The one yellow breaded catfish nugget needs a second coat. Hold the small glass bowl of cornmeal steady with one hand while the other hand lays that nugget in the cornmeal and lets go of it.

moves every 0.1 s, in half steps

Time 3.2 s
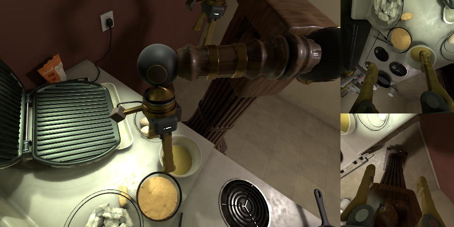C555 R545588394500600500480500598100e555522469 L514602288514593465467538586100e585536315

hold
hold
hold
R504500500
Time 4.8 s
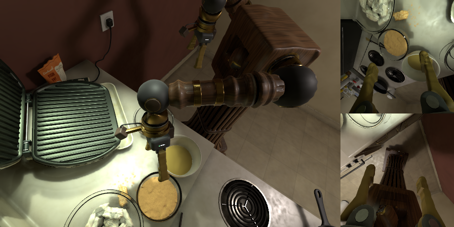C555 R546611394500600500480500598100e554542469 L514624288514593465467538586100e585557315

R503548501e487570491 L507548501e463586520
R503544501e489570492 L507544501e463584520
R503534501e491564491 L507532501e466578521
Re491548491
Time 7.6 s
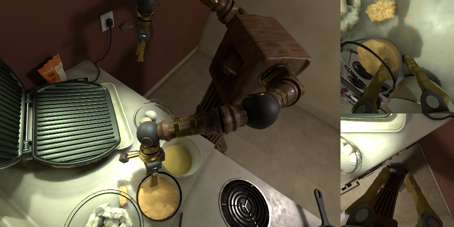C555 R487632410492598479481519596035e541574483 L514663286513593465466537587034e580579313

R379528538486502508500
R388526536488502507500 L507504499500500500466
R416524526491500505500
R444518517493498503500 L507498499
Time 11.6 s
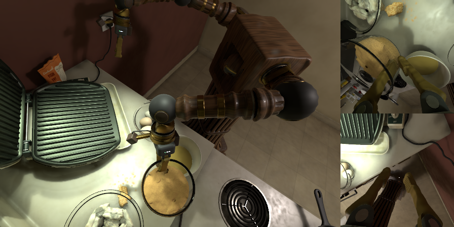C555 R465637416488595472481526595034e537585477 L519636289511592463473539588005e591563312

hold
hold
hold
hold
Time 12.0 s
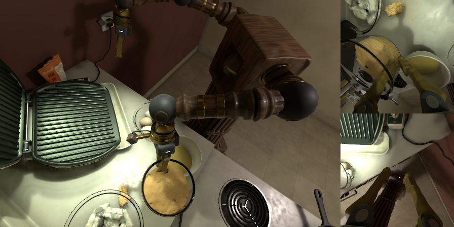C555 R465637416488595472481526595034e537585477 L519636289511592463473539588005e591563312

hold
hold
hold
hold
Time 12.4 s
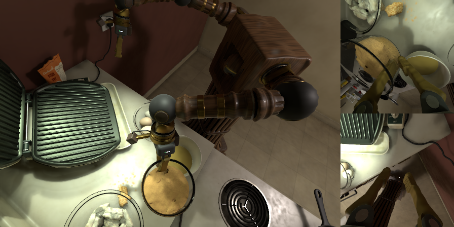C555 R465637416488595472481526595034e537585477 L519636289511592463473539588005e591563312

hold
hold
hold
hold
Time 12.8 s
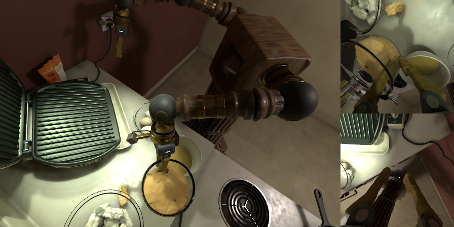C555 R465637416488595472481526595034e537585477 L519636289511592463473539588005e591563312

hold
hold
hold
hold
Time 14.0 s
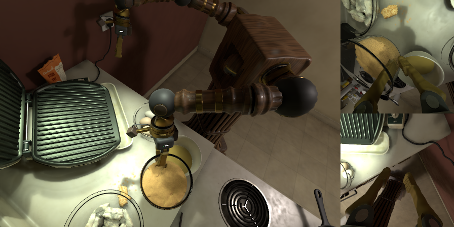C555 R465637416489595472481526595034e537585477 L518636295509592462477539589005e590562313

L478492623497526500500e447508555
L475492635497530500500e443510561
L471492641497530500500e440512569
L471494641497532500500
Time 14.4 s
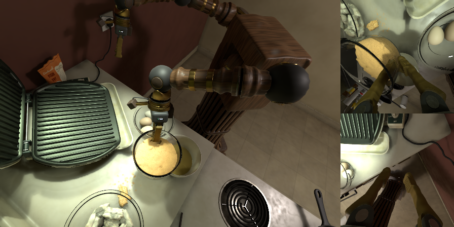C555 R465637416489595472481526595034e537585477 L513636316503592461492539592005e586560320

L471492641497530500500
L473494642497530500500
L473492642497530500500
L473492642496532501500e441528586
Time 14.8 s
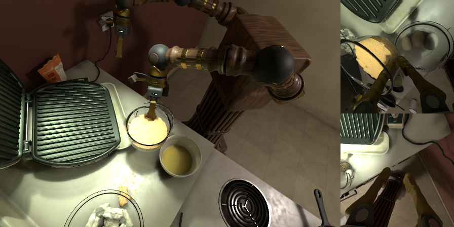C555 R465637416488595472481526595034e537585477 L507636338497592461507539592005e580558332

L473494642496532501500e445534585
L474494641496530501500e445540588
L474494641497530500500e447542596
L473494642497530500500e450546601
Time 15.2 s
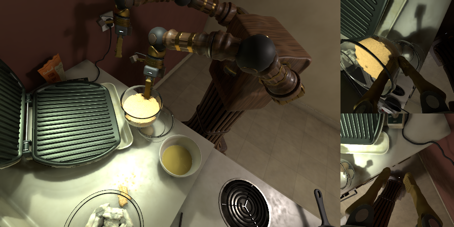C555 R465637416488595472481526595034e537585477 L502636361491592462523539589005e574559344

L473494642498530501500e454550603
L473496639497530502500e459556602
L477502631497528502500e462562600
L478514617497526502500e465566597
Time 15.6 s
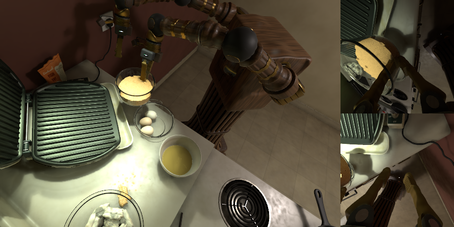C555 R465637416488595472481526595034e537585477 L497636383485592464538539584005e569564359

L484534592497522502500
L490550564497516502500
L497564535
L502570516
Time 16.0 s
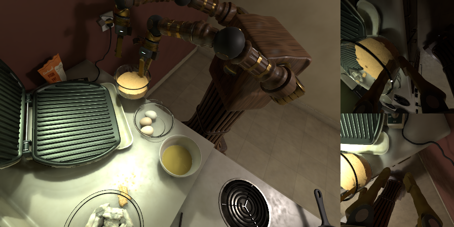C555 R465637416488595472481526595034e537585477 L494645393482592465545539581005e566570368

L504572505
L506568501
L506556498
L506538498
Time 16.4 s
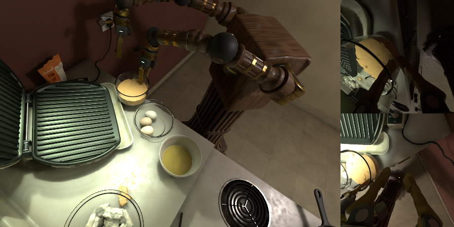C555 R465637416488595472481526595034e537585477 L494657394482592466545539581005e564576370

L507520499
hold
hold
L506496501
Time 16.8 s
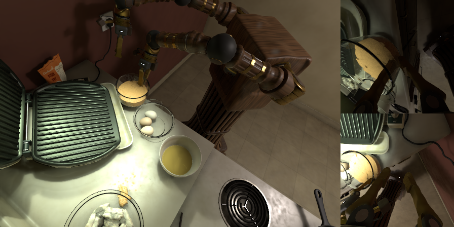C555 R465637416488595472481526595034e537585477 L494659394482592465545539581004e563577370

L504492499498500504500
hold
hold
hold
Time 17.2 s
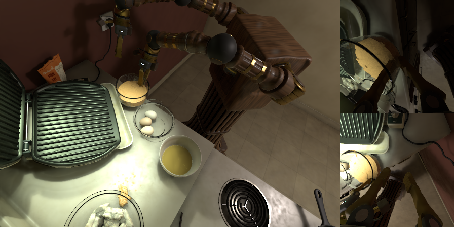C555 R465637416488595472481526595034e537585477 L494659394481592466544539581004e563577370

hold
hold
hold
hold
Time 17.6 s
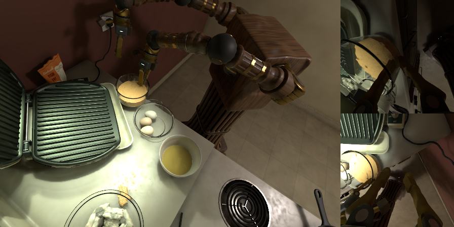C555 R465637416488595472481526595034e537585477 L494659394481592466544539581004e563577370

hold
hold
hold
hold
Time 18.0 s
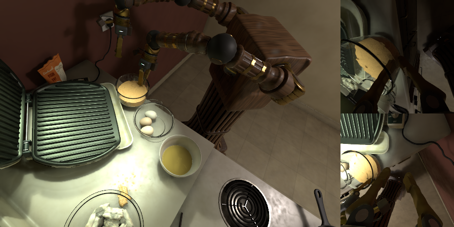C555 R465637416488595472481526595034e537585477 L494659394481592466544539581004e563577370

hold
hold
hold
hold
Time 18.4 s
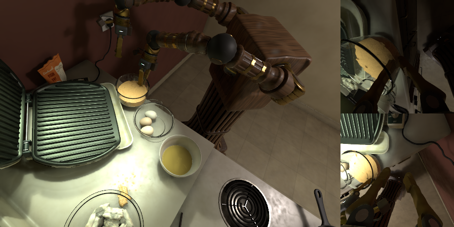C555 R465637416488595472481526595034e537585477 L494659394481592466544539581004e563577370

hold
hold
hold
hold
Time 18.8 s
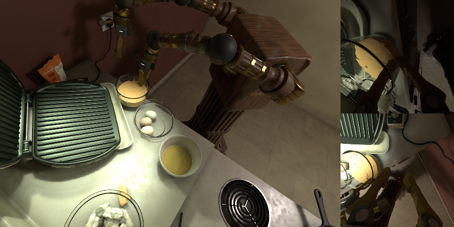C555 R465637416488595472481526595034e537585477 L494659394481592466544539581004e563577370

hold
hold
hold
hold
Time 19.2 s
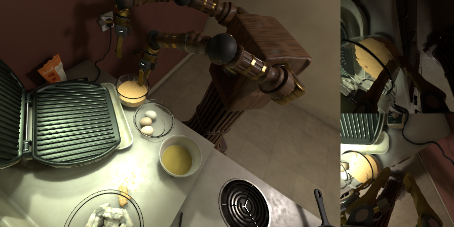C555 R465637416488595472481526595034e537585477 L494659394481592466544539581004e563577370

hold
hold
hold
hold
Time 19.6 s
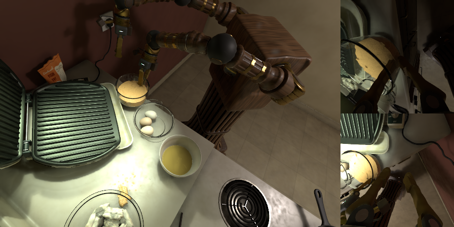C555 R465637416488595472481526595034e537585477 L494659394481592466544539581004e563577370

hold
hold
hold
hold
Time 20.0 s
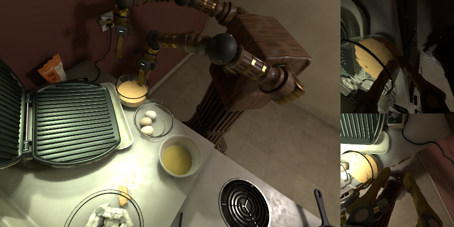C555 R465637416488595472481526595034e537585477 L494659394481592466544539581004e563577370

hold
hold
hold
hold
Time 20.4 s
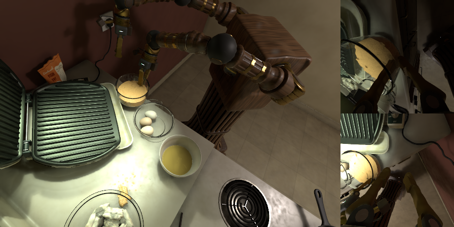C555 R465637416488595472481526595034e537585477 L494659394481592466544539581004e563577370

hold
hold
hold
L506498501
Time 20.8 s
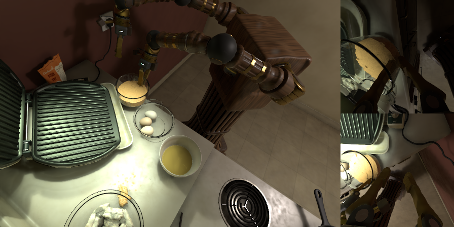C555 R465637416488595472481526595034e537585477 L494659394481592466544539581004e563577370

L506504501
L506514501
L507520499
L507520499
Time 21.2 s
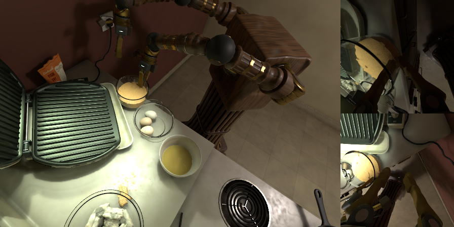C555 R465637416488595472481526595034e537585477 L494662394481592466544539581004e563578371

L506514498
L504506499500500503500
L504502499501500502528e487544500
hold
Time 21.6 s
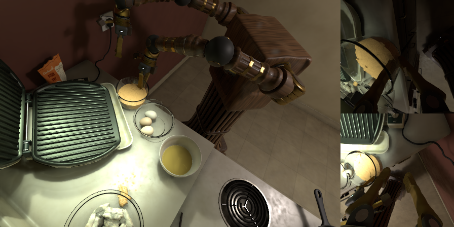C555 R465637416488595472481526595034e537585477 L494663394481592467544538581009e562580370

hold
hold
hold
hold
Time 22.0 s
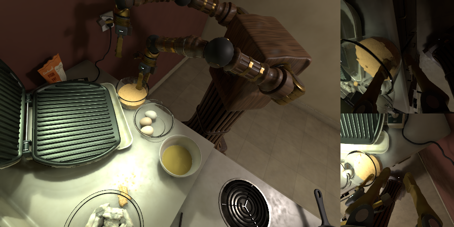C555 R465637416488595472481526595034e537585477 L494664394481592466544539581034e562580370

L507498499
L507486502
L507468502
L509440505
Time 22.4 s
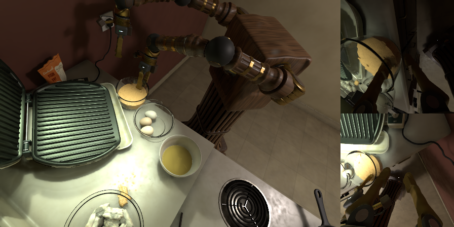C555 R465637416488595472481526595034e537585477 L494661394481592466544539581034e563579370

L511414504500498500500
L511398491501492504500
L510392474502484509500
L508396445503474513500e511470466
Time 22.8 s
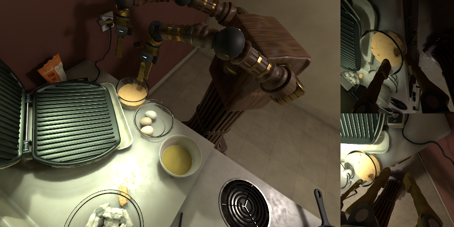C555 R465637416489595472481526595034e537585477 L495646392480592466539539583034e566570368

L506402424504464517500
L504408405505458522500
L503412398506454523507
L502418391504454525500
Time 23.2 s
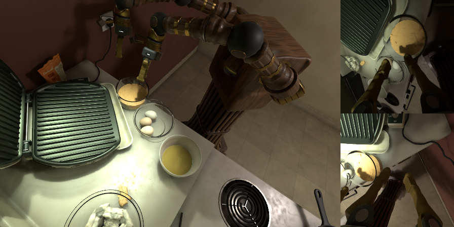C555 R465637416489595472481526595034e537585477 L495631378477590464515540591038e571560359

L503428388503454523513e511490450
L502444378503454523500
L503458372503452523505
L502468368504452525500
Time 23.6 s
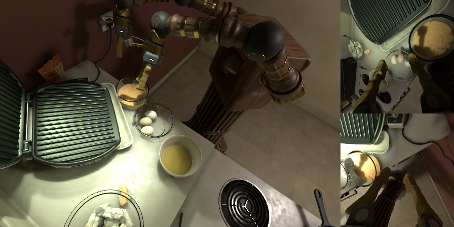C555 R465637416489595472481526595034e537585477 L495623358476588460486538591052e577554349

L504474367504452525500e500518449
L502480368504454525500e496524450
L504490367503454523500e491532451
L504502367503454523500
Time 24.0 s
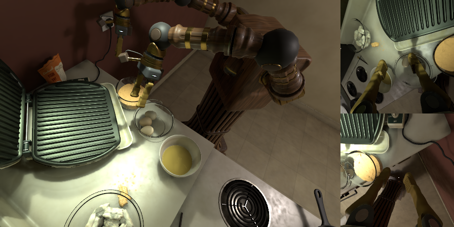C555 R465637416488595472481526595034e537585477 L494620337475586456458532585052e582552340

L504514367503454523500
L504520367504454525500
L504526367504454525500
L504532371504454525500e468560464
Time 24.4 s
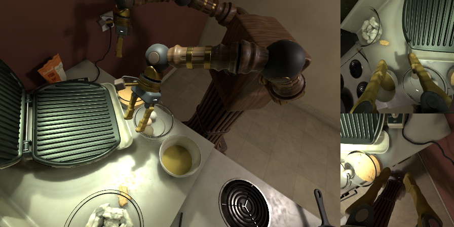C555 R465637416488595472481526595034e537585477 L494624315476584452434522572052e584554332

R520502497 L505542378503454523500e464568467
R525506490 L505562391503454523500e458578472
R534510478501500502500 L504580402503454523500e449584482
R552518459 L506594411504452525500e446592487
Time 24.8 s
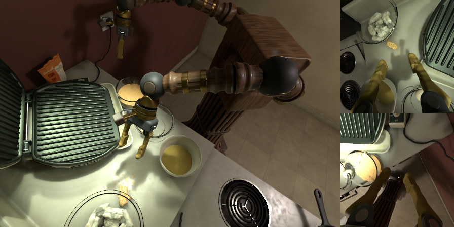C555 R467637415488595472481526595034e537585477 L494634298479583448416511552052e582560326

R569526439 L505600417503454526500e444598491
R582532427e500510462 L506600421502454524500e444606494
R584532425 L507596428503458523500
R570526437 L507576441502466519500
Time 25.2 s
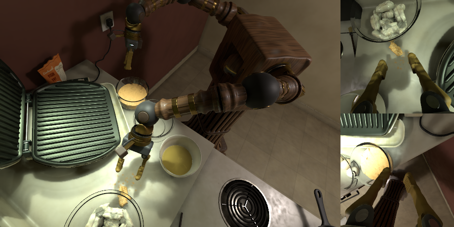C555 R478642403488595472481525595034e538583477 L494650285482581445404499530052e577571323

R555520454 L508556458501476514500
R536510474 L507530477501486507500
hold
hold
